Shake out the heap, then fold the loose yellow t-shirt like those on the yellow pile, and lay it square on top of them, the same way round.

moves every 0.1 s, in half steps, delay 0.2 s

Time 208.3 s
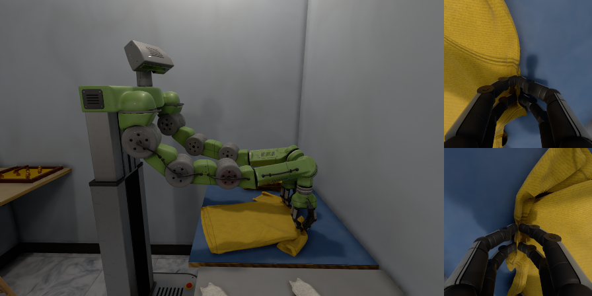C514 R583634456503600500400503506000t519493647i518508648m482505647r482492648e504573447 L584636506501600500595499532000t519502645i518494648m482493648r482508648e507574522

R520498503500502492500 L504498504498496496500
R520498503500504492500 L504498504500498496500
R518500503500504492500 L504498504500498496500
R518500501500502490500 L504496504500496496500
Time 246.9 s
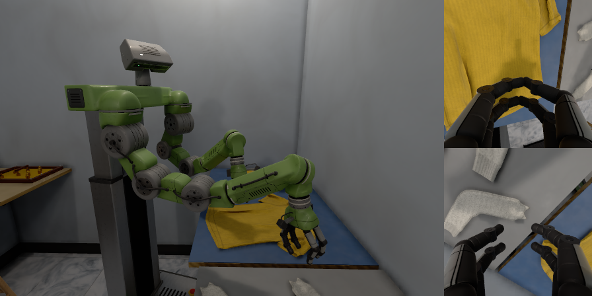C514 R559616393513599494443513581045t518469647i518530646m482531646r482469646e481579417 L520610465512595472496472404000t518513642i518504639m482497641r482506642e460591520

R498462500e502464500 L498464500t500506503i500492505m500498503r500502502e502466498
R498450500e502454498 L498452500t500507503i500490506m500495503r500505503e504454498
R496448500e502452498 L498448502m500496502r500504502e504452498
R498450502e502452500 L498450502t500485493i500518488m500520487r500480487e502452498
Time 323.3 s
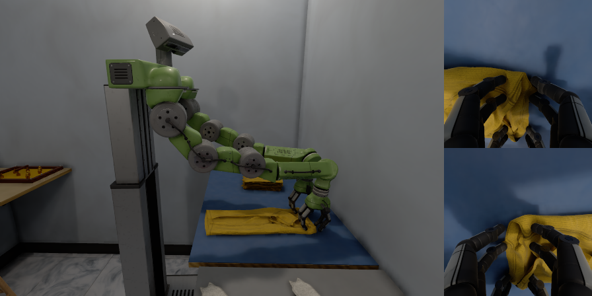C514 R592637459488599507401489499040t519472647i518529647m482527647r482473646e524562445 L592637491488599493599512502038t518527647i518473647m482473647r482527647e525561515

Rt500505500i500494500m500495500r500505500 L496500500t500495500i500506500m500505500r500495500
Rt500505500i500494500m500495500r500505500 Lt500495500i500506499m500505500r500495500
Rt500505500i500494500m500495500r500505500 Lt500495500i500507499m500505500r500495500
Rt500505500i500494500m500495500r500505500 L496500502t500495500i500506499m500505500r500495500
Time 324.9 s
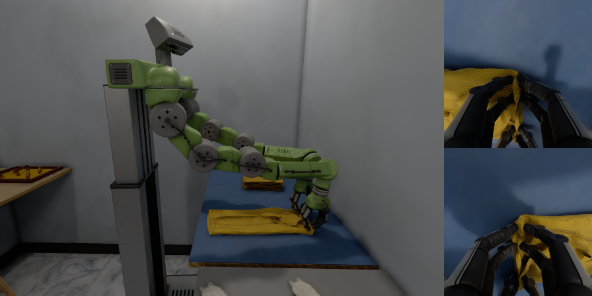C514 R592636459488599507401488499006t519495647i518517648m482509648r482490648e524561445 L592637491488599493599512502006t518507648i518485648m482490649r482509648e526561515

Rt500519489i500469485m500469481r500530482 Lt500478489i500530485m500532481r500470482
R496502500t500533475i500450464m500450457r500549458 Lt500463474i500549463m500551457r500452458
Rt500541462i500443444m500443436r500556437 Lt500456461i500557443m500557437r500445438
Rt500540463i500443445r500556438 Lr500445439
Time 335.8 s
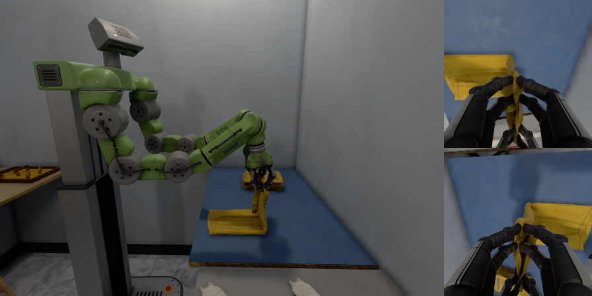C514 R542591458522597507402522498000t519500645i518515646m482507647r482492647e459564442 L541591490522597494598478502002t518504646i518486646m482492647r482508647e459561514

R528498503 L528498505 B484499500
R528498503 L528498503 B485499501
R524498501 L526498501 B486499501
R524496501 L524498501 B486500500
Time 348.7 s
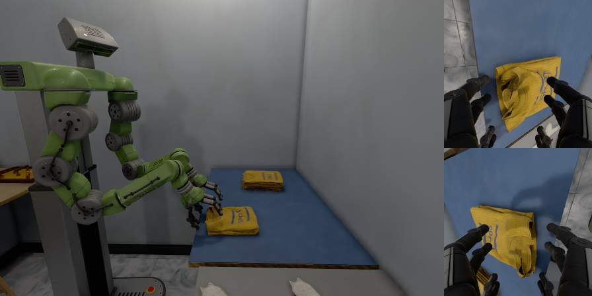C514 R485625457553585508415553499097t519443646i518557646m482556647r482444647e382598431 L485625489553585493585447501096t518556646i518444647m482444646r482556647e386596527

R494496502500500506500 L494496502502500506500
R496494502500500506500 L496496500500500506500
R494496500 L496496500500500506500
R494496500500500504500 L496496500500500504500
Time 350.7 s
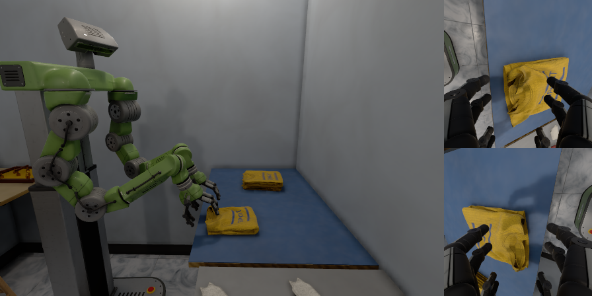C514 R481623458544590508410544499097t519443646i518557646m482556647r482444647e385596432 L482623490544590493590456501096t518556646i518444647m482444646r482556647e390594525

R498500502t500492500i500508500m500508500r500492500 L498500500t500506500i500493500m500494500r500506500
R498504502r500492500 L498502498500502498500
R500508504500502502500 L498506498498502498500
R502508506i500502500 L500508498498504500500
R502508506502502500500 L500510500498504500500r500501500
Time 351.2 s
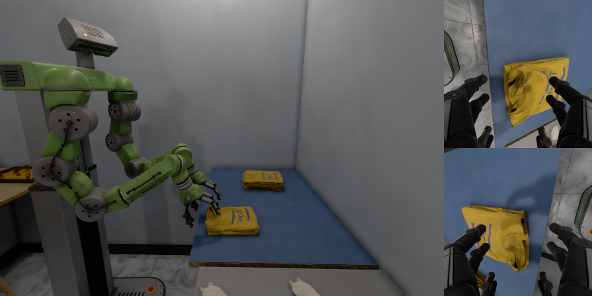C514 R481624458544590508410544499111t519436646i518563646m482563647r482437647e385596432 L482624489544589493590456500107t518562646i518438647m482439647r482561647e389594526

R502508506 L500508498
R500508504502502500500 L498508498498502498500
R500510504502502500500 L498510498498504498500
R500510504 L498510500
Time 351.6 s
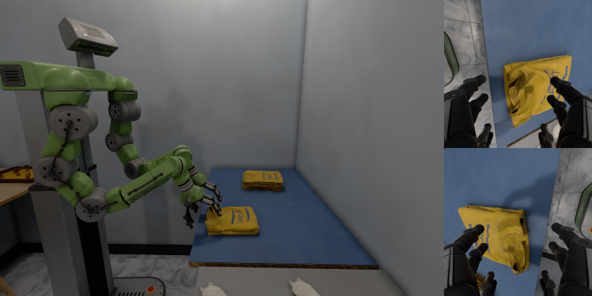C514 R481626459543590508410543501113t519435646i518565646m482564647r482436647e385596433 L482626489544589491590456499109t518562646i518438647m482438647r482562647e389595526

R500510504502502500500 L498510500498504500500
R500510502 L500510498498504500500
R500512502 L500510500
R498510502 L498510500
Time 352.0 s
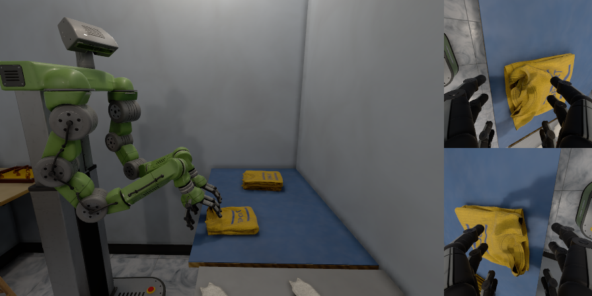C514 R482628460543590508410543503113t519435646i518565646m482564647r482436647e385597432 L482628489544589488589455497109t518562646i518438647m482438647r482562647e388596526

R498510500 L498512500
R498510500 L498512500
R500510500 L500510500500502498500
R500510500 L500510500
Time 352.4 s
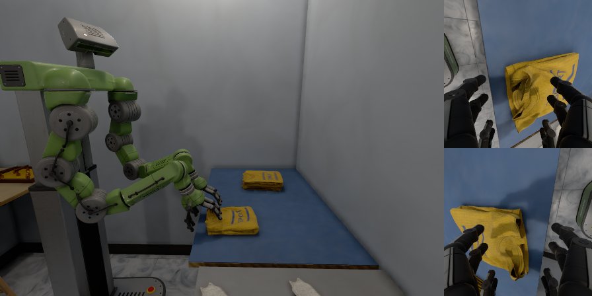C514 R482631460543590508410543503113t519435646i518565646m482564647r482436647e385597432 L482631488544589488589455497109t518562646i518438647m482438647r482562647e387596527

R498510500 L498510502500500500500
R498510500 L498510500
R498510500 L498510500
R500510500 L498510500
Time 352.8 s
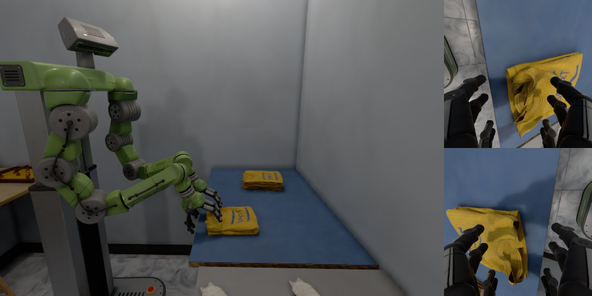C514 R482633460543590508410543503113t519435646i518565646m482564647r482436647e384598432 L482633489544589488589455496109t518562646i518438647m482438647r482562647e387597527

R498508500 L498508500
R498506500 L500506500
hold
hold
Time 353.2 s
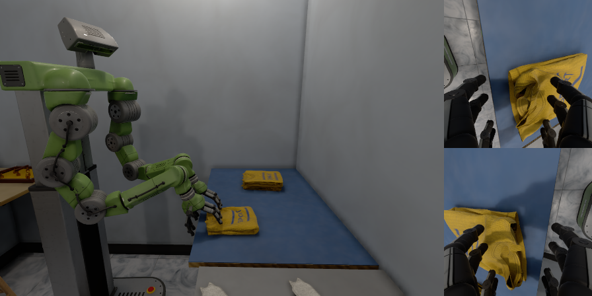C514 R482635460543590508410543503113t519435646i518565646m482564647r482436647e384598432 L482635488544589488589455497109t518562646i518438647m482438647r482562647e386597527

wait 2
R498500500 L498502500
L498504500
L498506500
L498506500
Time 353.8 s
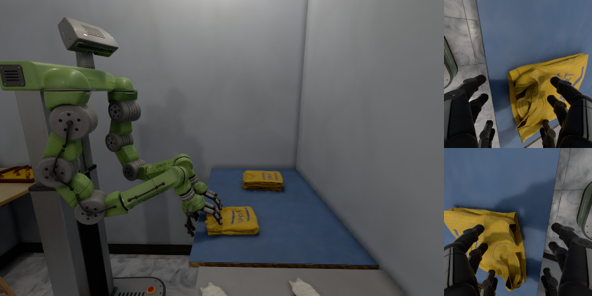C514 R482636460543590508410543503113t519435646i518565646m482564647r482436647e384598432 L483636488544589488589455496109t518562646i518438647m482438647r482562647e386597527

R498500500 L498504500
L498504500
L498504500
R500500500 L498506500
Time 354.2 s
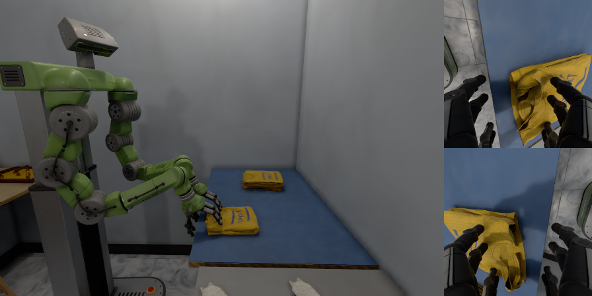C514 R482636460543590508410543503113t519435646i518565646m482564647r482436647e384598432 L483637488544589488589455496109t518562646i518438647m482438647r482562647e386598527

L500506498
R498500500 L498506498
L498504500
L498504500
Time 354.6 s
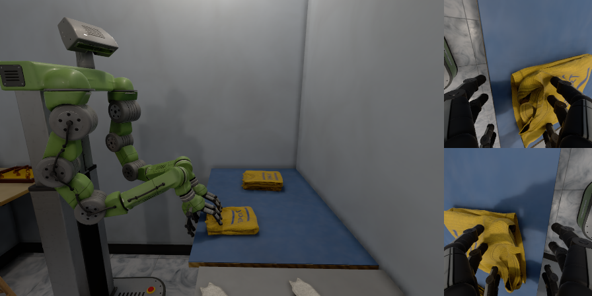C514 R482636460543590508410543503113t519435646i518565646m482564647r482436647e384598432 L483639488544589488589455496109t518562646i518438647m482438647r482562647e386598527

R498500502 L498504500
L498504500
hold
hold
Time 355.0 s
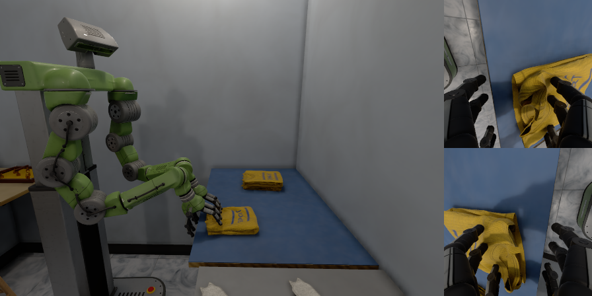C514 R482637460543590508410543503113t519435646i518565646m482564647r482436647e384598432 L482640488544589488589455496109t518562646i518438647m482438647r482562647e386598527

hold
R498500500
R498504500 L500500500
R498508500
R500508500 L498502500
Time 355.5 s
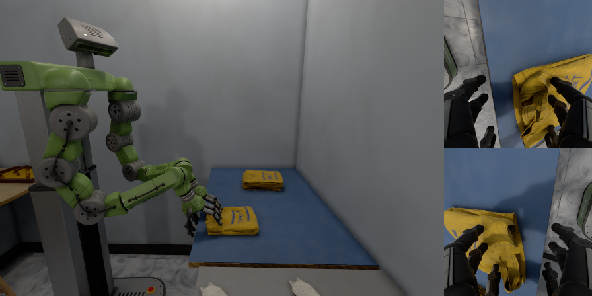C514 R482637460543590508410543503113t519435646i518565646m482564647r482436647e383598432 L483640488544589488589455496109t518562646i518438647m482438647r482562647e386598527

R500508500
R498508500 L498502500
R498508500
R498508500 L498502500
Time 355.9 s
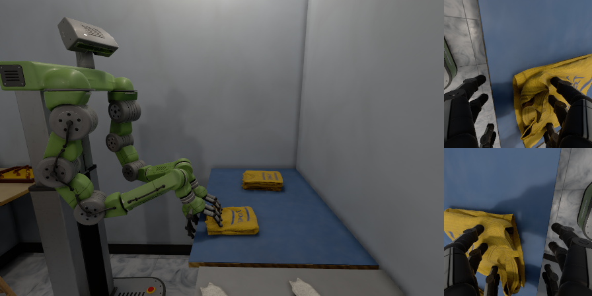C514 R482639460543590508410543503113t519435646i518565646m482564647r482436647e383599432 L483641488544589488589455496109t518562646i518438647m482438647r482562647e386598527

R498508500
R498508500 L498502500
hold
R498502500
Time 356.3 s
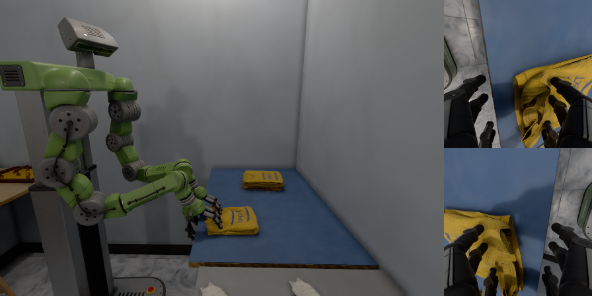C514 R482641460543590508410543503113t519435646i518565646m482564647r482436647e383599432 L483641488544589488589455496109t518562646i518438647m482438647r482562647e386598527

Rt499500501
hold
Rt499501501
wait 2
Rt500501500
R498502500 L500500500
R498504500 L500502500
R498504500t501501500 L498504502
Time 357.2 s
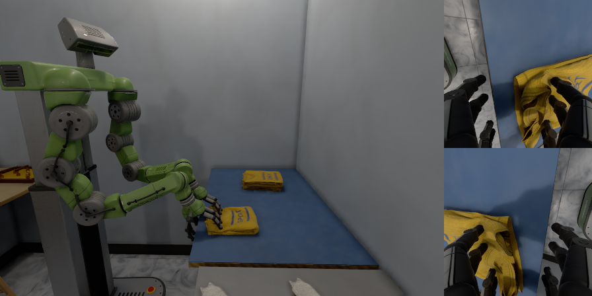C514 R482641460543590508410543503113t518435647i518565646m482564647r482435647e383599432 L483642488544589488589455496109t518562646i518438647m482438647r482563647e386598527

R500504500 L498504502
R498504500 L498504500
R498504500t500502500 L498504500
hold
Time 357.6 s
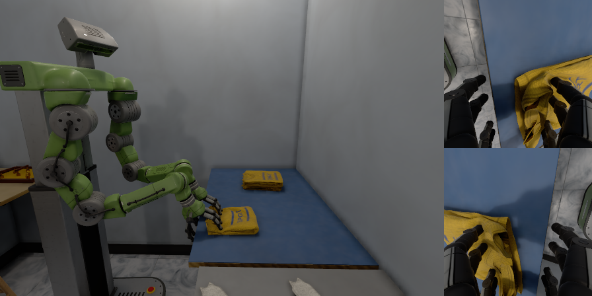C514 R482642460543590508410543503114t519435647i518565646m482564647r482435647e383599432 L483642488545589488589455496109t518562646i518438647m482438647r482563647e385598527

hold
Lt500500501
Rt500503500
hold
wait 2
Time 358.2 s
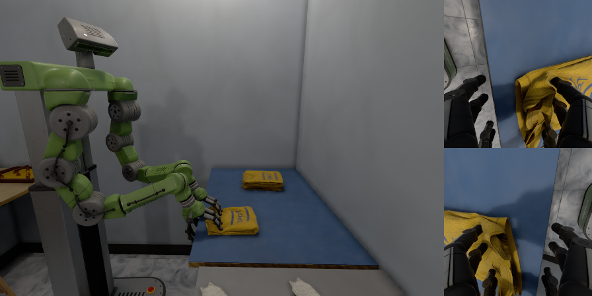C514 R482643460543590508410543503113t518435646i518565646m482564647r482436646e383599432 L483643488545589488589455496109t518563647i518438647m482438647r482563647e385598528

Lt500499500
hold
Rt500503501r500501499 Lr500499500
Lt500499500
hold
hold
Rt500502501
Rr500500501
hold
hold
Rt500503501r500501501 Lt500498500
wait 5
Lt500499500
hold
R496502502502502500500t500506500i500493501m500494500r500505500 Lt500494500i500505500m500506500r500494500
R494502502502502498500t500511500i500488501m500489500r500510500 L494500500500500498500t500488500i500511500m500511500r500489500
R490500502502500496500t500512500i500487500m500488500r500511500 L492498498498500496500t500488500i500511500m500512500r500488500
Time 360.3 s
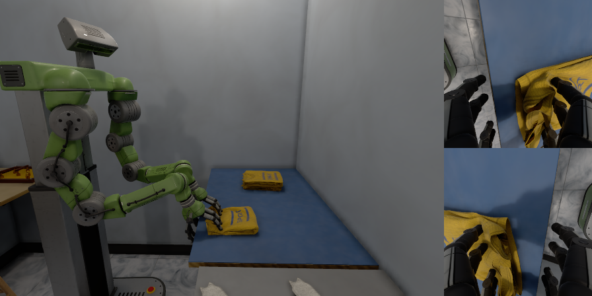C514 R482643460544590509410543503112t518436647i518564646m482563647r482436647e382599432 L483643488545589488589455496108t518562646i518438647m482439646r482562647e385598528

R488500502500500496500t500510500i500489500m500488500r500511500 L490498500498500496500t500490500i500511500m500511500r500488500
R490500500500500496500t500508500i500496500m500495500r500511500 L488500500500500496500t500493501i500504500m500505500r500494500
R490502500500500496500t500507500i500495500m500495500r500505500 L490502500500500496500t500494501i500505500m500504500r500494500
R490502500500500496500t500508500i500496500m500497500r500505500 L490502500500500496500i500513500m500514500r500486500
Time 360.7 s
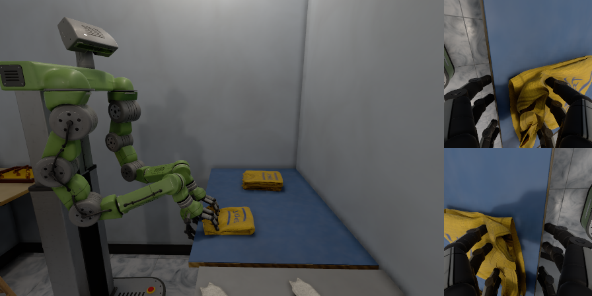C514 R480642460547588509412547504089t518445646i518550647m482550647r482447647e379600430 L481642488548587488588452497086t518552646i518451647m482452646r482550646e383599529

R490502502500500494500t500507501i500486500m500486500r500514500 L490502500500500496500t500473497i500544490m500544489r500455490
R490502502500500494500t500529498i500457490m500456490r500545491 L490500500500500496500t500452487i500565471m500565470r500434471
R488502500498500494500t500549488i500436471m500435470r500566471 L492500502498500496500t500451484i500560468m500563466r500438468
R492500500500500494500t500550484i500440467m500437466r500562468 L494500502500500498500t500461488i500554473m500558472r500448477
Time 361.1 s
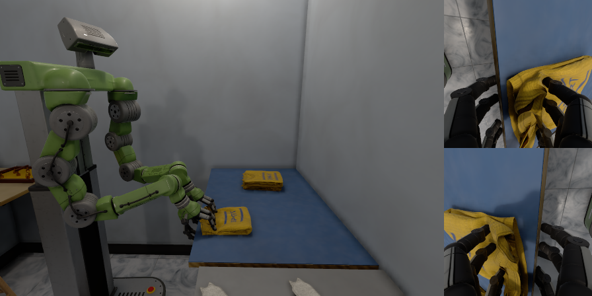C514 R478642460550586509414550504071t518451647i518538647m482540647r482459646e375600429 L479642488552585488585448497061t518541646i518464647m482462647r482535644e379599530

R496502500500500496500t500541487i500445472m500444472r500551476 L496502500502500504500t500473493i500548477m500552477r500463487
R510510498498500500500t500524493i500455479m500455479r500529490 L508506500502498506500t500486499i500542483m500538486r500482499
Rt500507502i500469488m500471490r500508505 Lt500498503i500524492m500522493r500497506
Rt500499505i500478494m500479495r500503507 Lt500505505i500513498m500512498r500502508
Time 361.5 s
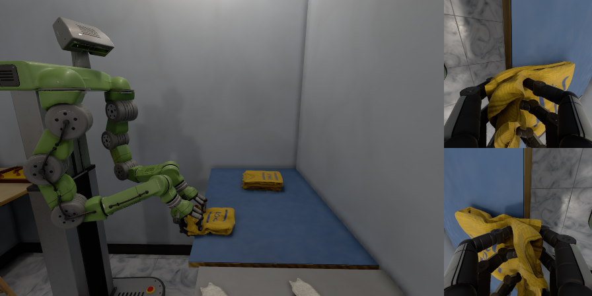C514 R473640461556583509417556504012t518490637i518518642m482516642r482497632e370599427 L474640488556582487583444497015t518513639i518482643m482484642r482504634e375599532

Rt500493506i500485498m500486498r500496509 Lt500510506i500507501m500506501r500509510
Rt500490506i500491500m500491499r500491509 Lt500509505r500508508
Rt500492504i500490499r500492507 Li500507500m500507499r500508506
Rt500494503i500492499m500492498r500493506 Lt500504501i500507499m500507499
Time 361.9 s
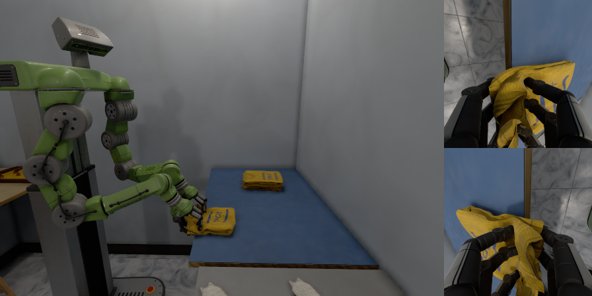C514 R473639461554583509416554504018t518486642i518519645m482518646r482495639e371599427 L475639488554583487584445498025t518520644i518479646m482481646r482508641e376599532

Ri500492500m500492499r500494505 Li500507499m500506499r500505504
Rt500497502m500493499 Lt500503501i500506500
Ri500493499m500494499r500495504 Lm500506500r500504504
Ri500492499r500496503 Lm500506500r500503503
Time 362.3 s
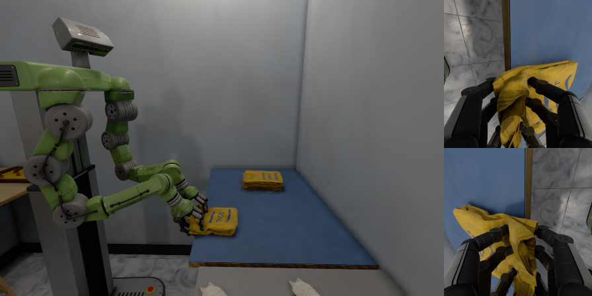C514 R474639461554584509416554504026t518480645i518522647m482520647r482490642e371599427 L475640488554583486584446498031t518524645i518477646m482479646r482513643e377599532

Rm500493499r500496503 Li500507499r500503502
Rt500499501i500492499 Lm500507499
Rm500493499
L522520501
Rr500498502 Lt500501501
hold
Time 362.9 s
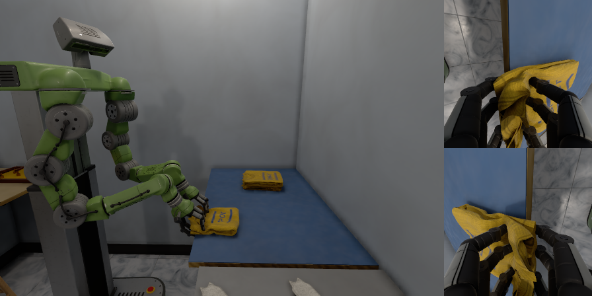C514 R474640461554583509416554504030t518477646i518524647m482521647r482486644e371599427 L475640488554583486584445498035t518526647i518475647m482477647r482517645e377599532

hold
Lm500507499
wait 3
R516520499498500494500i500492499 L514518500502500494500
R510520498498500488500t500499500i500493499m500494499r500497502 L508516500502500488500i500507499m500506499r500502502
R504518498499500484500t500499500i500497499m500499499r500494502 L502514502503500484500i500503500m500502499r500505502
R498514500499500484500t500498500i500501499m500504499r500491502 L498512502501500484500i500500499m500498500r500507502
R494510500499500484500i500503500m500505500r500491502 L494508502501500484500i500499500m500496500r500507501
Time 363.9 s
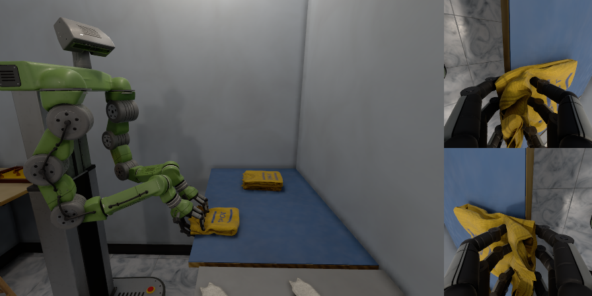C514 R473640461559580509419559504031t518476647i518523647m482521647r482484645e367599425 L475640488558580487581441497036t518527647i518475647m482478647r482518645e373599534

R490504500498500486500i500503500m500506500r500492501 L488504502500500486500t501497500m500495500r500506501
R486500500498500488500m500503500 L484500501500500486500t501497499i500499500
R486498502500500488500t501502500m500501500r500496501 L484498499498500488500t501496499m500499500r500503500
R488498502500500490500t501503500 L488498500498500490500
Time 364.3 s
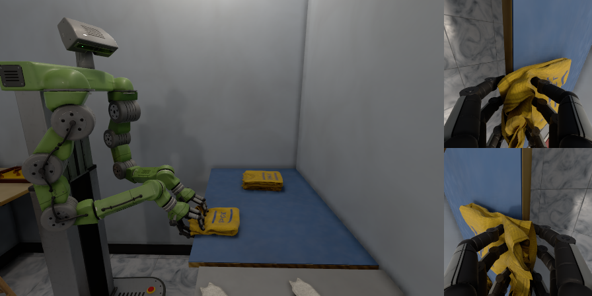C514 R472641460567574508426567503037t518473647i518525647m482525646r482475646e361598421 L473641488566574487574433497037t518528647i518475647m482475647r482526647e367599539

R492498502500500494500r500500501 L492498500t500497499r500499500
R496500500500500496500t500503499r500502500 L496500500500500496500
Lr500498500
Rr500502499 Lt499499500
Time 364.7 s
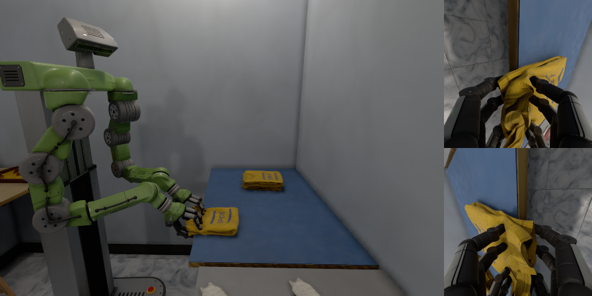C514 R470640461571570508430571503036t519474647i518526647m482526646r482472647e358597418 L471640488570570487570429498034t519525646i518474646m482474647r482527647e364599541

Lt499500500
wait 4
R500502500t499501500 Lt500501500
L500502500
Rt499500500
L500500500t501500501
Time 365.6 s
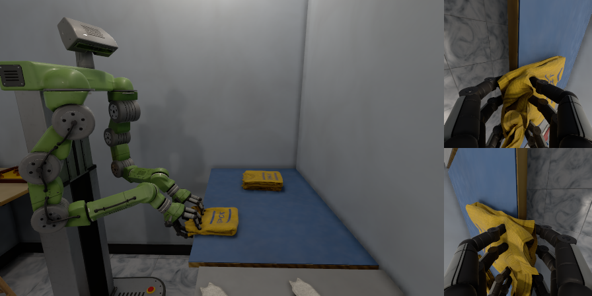C514 R470640461572569508430572503035t518475646i518526647m482526646r482474646e358597418 L471640488571569487569428498035t518525646i518474646m482474647r482526647e364599541

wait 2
Rt501501500
hold
R500502500500500498500 L500502500
R498504500498500496500 L498504502500500498500
R498504500498498494500 L496504502500500494500
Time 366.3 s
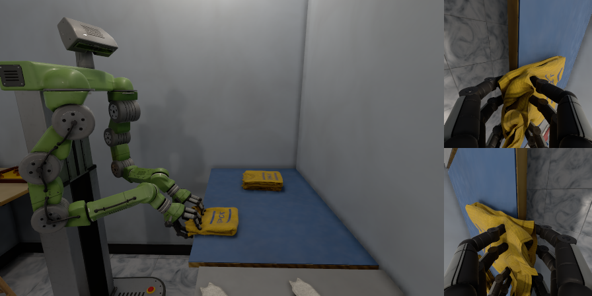C514 R470640461572569508431572503035t519475647i518526647m482526646r482474646e358597418 L471640488571569487569428498035t519525647i518474646m482474647r482526647e364599541

R496504500498498492500 L496504500500500492500t499500499
R496504498500500492500 L496506500500500490500
R496504500500500490500 L494506502500500490500
R496504500500500488500 L494504502498500488500
